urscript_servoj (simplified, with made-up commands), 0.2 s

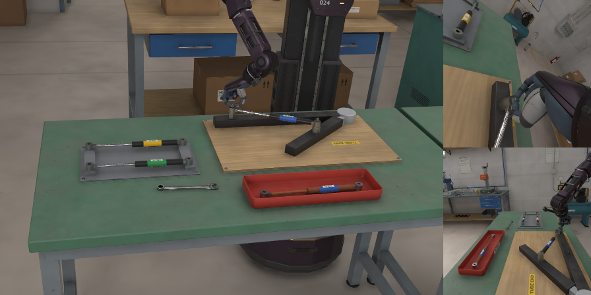R joints 86 48 -131 86 -106 81 -19, 427 -375 67, 0 0 -100, -42 -91 0, 2, tips 14 28 90, 16 48 92, 6 37 54, -8 34 49, -18 33 44. Torso joints 808. Base. Camera 2119 -576 843, -87 9 -48, 7 100 6
servoj([1.5061, 0.8417, -2.2831, 1.5082, -1.8469, 1.4118, -0.3284])
rq_move(247)
set_thumb([0.014, 0.028, 0.090])
set_index([0.016, 0.048, 0.092])
set_middle([0.006, 0.037, 0.054])
set_ring([-0.008, 0.034, 0.049])
set_little([-0.018, 0.033, 0.044])
set_torso([0.808])
set_base([0.000, 0.000, 0.0000])

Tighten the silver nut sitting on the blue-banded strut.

servoj([1.5161, 0.7812, -2.3172, 1.3668, -1.6320, 1.4172, -0.2459])
rq_move(255)
set_thumb([0.014, 0.029, 0.089])
set_index([0.015, 0.047, 0.091])
set_little([-0.017, 0.033, 0.044])
set_base([0.000, 0.000, -0.0001])
